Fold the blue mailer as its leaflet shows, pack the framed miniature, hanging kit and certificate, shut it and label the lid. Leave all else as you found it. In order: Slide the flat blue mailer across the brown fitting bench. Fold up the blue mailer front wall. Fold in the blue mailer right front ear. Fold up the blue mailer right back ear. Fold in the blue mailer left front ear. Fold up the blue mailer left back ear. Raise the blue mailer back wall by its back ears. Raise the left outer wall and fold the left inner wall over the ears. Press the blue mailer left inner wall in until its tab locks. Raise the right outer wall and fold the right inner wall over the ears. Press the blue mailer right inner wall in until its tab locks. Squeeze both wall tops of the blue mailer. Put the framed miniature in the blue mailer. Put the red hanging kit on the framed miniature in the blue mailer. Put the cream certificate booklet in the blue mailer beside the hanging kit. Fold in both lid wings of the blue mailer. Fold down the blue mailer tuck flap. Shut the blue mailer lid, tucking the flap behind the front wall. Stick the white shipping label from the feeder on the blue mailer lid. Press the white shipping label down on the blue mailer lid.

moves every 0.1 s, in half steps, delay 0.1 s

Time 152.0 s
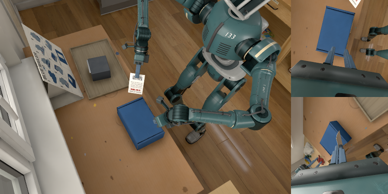C558 R502740427488583445512556582000e510665528 L528744371472590532586509550028e619695352

R517514448478540506500e481550461 L473504504503500496500
R515514448478540508500e478574459 L473504503503502496500
R513514448477538512500e482582451 L473504503501502496500
R513516449476534516500e486598448 L473502503501500496500
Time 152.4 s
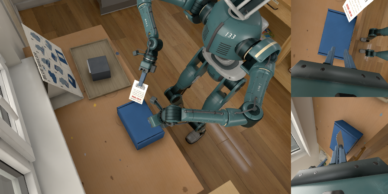C558 R506742417471574440529567569000e507674519 L523745372474590534586507550028e612695355

R515518450477532520500 L475502503503500496500
R515520450477536520500e510670441 L473502503
R515522448477538520500e536692434 L471504502500502498500
R513528449477540520500e562680429 L471504504501502496500
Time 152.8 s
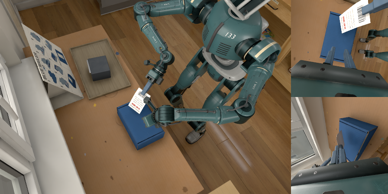C558 R509746405444558440535582546000e506700507 L516746372476590535587504549028e605695359

R515532440472546525500e598670412 L466504505503502496500
R519534437470550526500e629658408 L464504505503502496500
R517526459482534519500e600600439 L475504503
Re544538476
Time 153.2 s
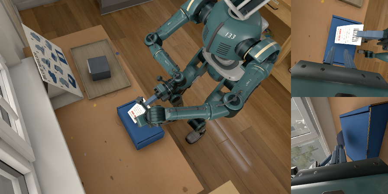C558 R512752395422539451533592521000e524736490 L510747373479591537588501548028e596696366

hold
R500500498500498502500
hold
hold
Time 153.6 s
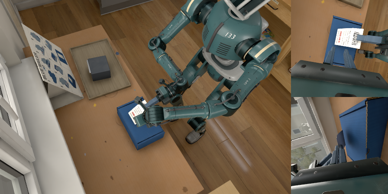C558 R514753393418534455530594517000e530741487 L509747373479591537588500548028e594696367

R494512499500502498500e510510502
R490526498503502495500e522524504
R494534499504500491500e527530506
R500534500506500491500e529532506 L497504504
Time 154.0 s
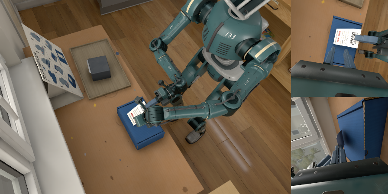C558 R512757392418537456533593518000e532743487 L509747373479591537588501548028e594696367

R504532501504500491500e532530505 L490526520500500498500
R505534503504500491500e533530507 L479552541
R505532503e533530509 L473566552500500498500
R505530503e531528508 L473568552
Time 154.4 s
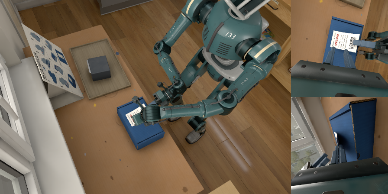C558 R513764393421544457539590521000e539749489 L506754379480591537588499548028e592698370

R504520501e520518504 L476564546
L480558539502500498500
L486548526
L493534515
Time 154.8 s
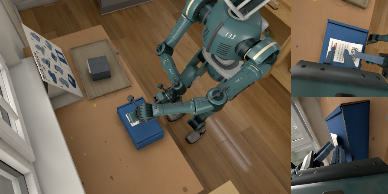C558 R514767393421544457539590520000e543753490 L502767388482590538588498548028e586705377

L497516505
hold
L500510502500500500500
hold
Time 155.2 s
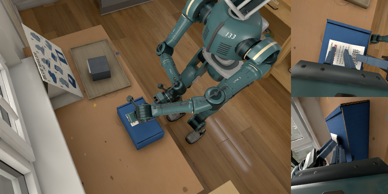C558 R514767393421544457539590520000e543753490 L501769389481591538588498548028e584707379

hold
R498494500500500500514
R496488497e509502498
R496488497e509504498
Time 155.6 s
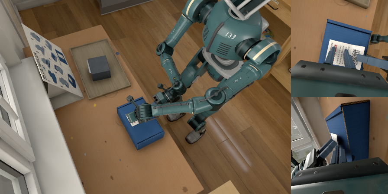C558 R513767393421544457539590521006e543753490 L501769389481591538588499548028e585707379

R502496500e508504500 L500510502500500500500
R513494507e516512503 L500510502494500509500
R523486515e529522506 L500508502490500516500
R540478523e539528510 L500510502493500515500
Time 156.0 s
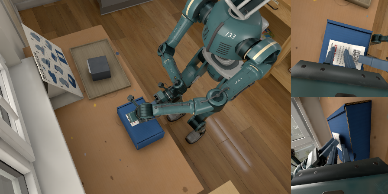C558 R515765394421544457539590520014e545754490 L501769389477591535587504548028e586707377

R546470532502500498526 L500508502
R524466544506500493500 L502498500e508490491
R495464552507500487500 L510484502
R474466556509502486500 L531476508
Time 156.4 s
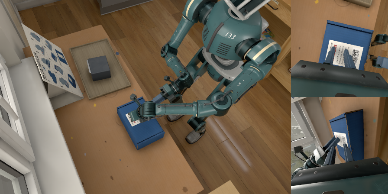C558 R521758401423548458542588523030e550759493 L501768389473590533587508548028e590706373

R468470557510500484500 L551482521
R462474555510500484500e470492524 L542502523
R458476555510500484500e469490522 L519518518
R454478554510500484500e471488521 L504528511
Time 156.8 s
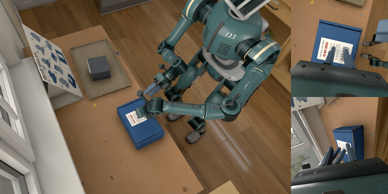C558 R515752413429559461552581528040e546758498 L509766393472590533587509548028e597704365

R457480548507500485500e474490517 L501524504
R473486531504502491500 L500514502
hold
hold
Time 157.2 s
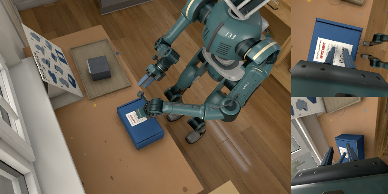C558 R508748421435567464559574531040e541756501 L509769393472590533587509548028e598706365

R500502498502500500500
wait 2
R498500500
hold
R496500499
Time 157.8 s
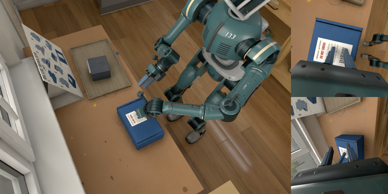C558 R508749421434567465559574532040e540756501 L509769393472590534587509548028e597706366

R496502499
hold
hold
hold
R491492514501500496520 L503492496
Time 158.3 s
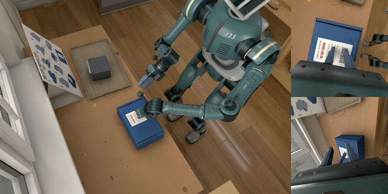C558 R507749421434567465559574532040e540756501 L509769393472590534587509548028e597706366

R481484531503500495500 L508474489500500500532
R478478538503500495500 L530450465e531468470
R482478537503498495500 L552438445
R482476537504498493500 L566432430
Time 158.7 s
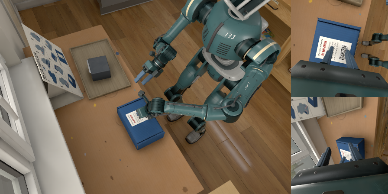C558 R505747425436569466561572533056e539755503 L511766392473590534587509548038e600703363

R480478537504500493500 L565434432
R478478536504500493500e479488512 L565434432
R480480537506500493500e479486514 L565434432
R480478539505500495500 L566432430
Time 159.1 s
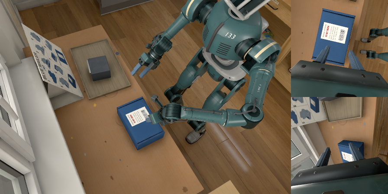C558 R500741434441574467565568535060e535754506 L525750376472590533587509548060e616696354

R482480535503500495500 L560438437
R487490522 L539460461
R494496507
L500500500
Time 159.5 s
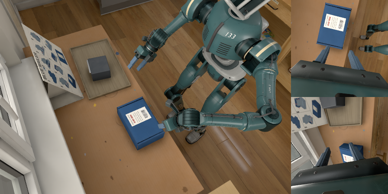C558 R497737440443576469567565537060e532751508 L537738364472590533587509549060e627692350

hold
hold
hold
R502502500
hold
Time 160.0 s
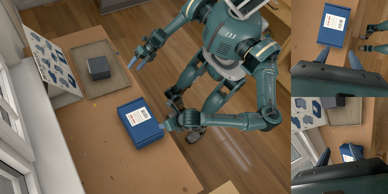C558 R497737441444577469567564537060e532751508 L537738364472590533587509548060e627692350

R502500498
hold
hold
hold
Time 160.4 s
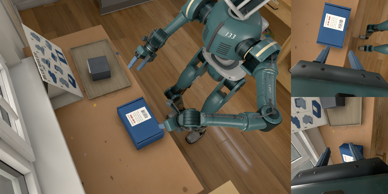C558 R497737441444576469567564537060e532751508 L537738364472590533587509548060e627692350

hold
hold
hold
hold
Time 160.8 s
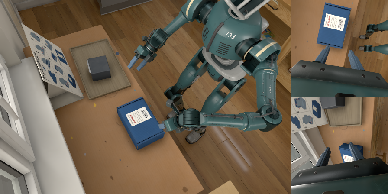C558 R497737441444577469567564537060e532751508 L537738364472590533587509548060e627692350

hold
hold
hold
hold
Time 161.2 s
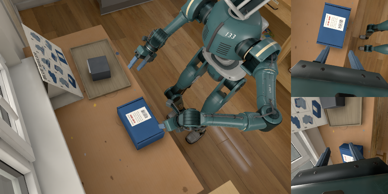C558 R497737441444576469567564537060e532751508 L537738364472590533587509548060e627692350

done
